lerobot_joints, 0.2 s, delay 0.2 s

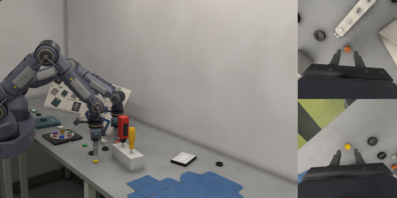R joints -5 44 -11 98 -20 40 12, 491 -225 61, 0 0 -100, -1 100 0, 41. L joints -18 75 0 49 -21 63 9, 619 1 43, 0 0 -100, 33 94 0, 41. Torso joints 588. Base. Camera 443 -1583 651, 21 95 -24, 98 -20 4
{"right_j1.pos": -5.3, "right_j2.pos": 43.8, "right_j3.pos": -11.4, "right_j4.pos": 97.6, "right_j5.pos": -19.6, "right_j6.pos": 39.6, "right_j7.pos": 11.8, "right_grip.pos": 37, "left_j1.pos": -18.2, "left_j2.pos": 74.9, "left_j3.pos": -0.4, "left_j4.pos": 49.4, "left_j5.pos": -21.1, "left_j6.pos": 63.5, "left_j7.pos": 9.3, "left_grip.pos": 37, "t1.pos": 587.7, "forward.pos": 0.0, "left.pos": 0.0, "turn_left.pos": 0.0}

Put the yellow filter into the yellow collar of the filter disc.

{"right_j1.pos": -5.3, "right_j2.pos": 43.8, "right_j3.pos": -11.4, "right_j4.pos": 97.6, "right_j5.pos": -19.6, "right_j6.pos": 39.6, "right_j7.pos": 11.8, "right_grip.pos": 37, "left_j1.pos": -17.5, "left_j2.pos": 77.6, "left_j3.pos": -0.7, "left_j4.pos": 48.9, "left_j5.pos": -21.3, "left_j6.pos": 61.1, "left_j7.pos": 9.4, "left_grip.pos": 37, "t1.pos": 587.7, "forward.pos": 0.0, "left.pos": 0.0, "turn_left.pos": 0.0}
